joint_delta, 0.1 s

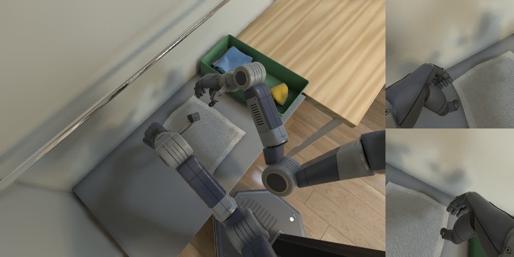R joints -41 41 57 92 -15 -80 -16, 572 -153 94, 2 17 -99, 100 -5 1, 41, tips 15 19 124, 21 75 125, 4 75 125, -12 75 122, -27 78 109. L joints -38 34 31 88 -14 -79 10, 574 54 95, 1 -17 -99, -100 -4 -1, 42, tips 15 -18 124, 21 -75 125, 4 -75 125, -13 -76 122, -28 -78 109. Torso joints 559. Camera 315 171 775, 28 -28 -92, -74 -67 -3

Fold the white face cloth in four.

R530510482458537521435501t500500500i500500500m500500500r500500500l500499500 L516518501460529536425501t500500500i500500500m500500500r500500500l500501500
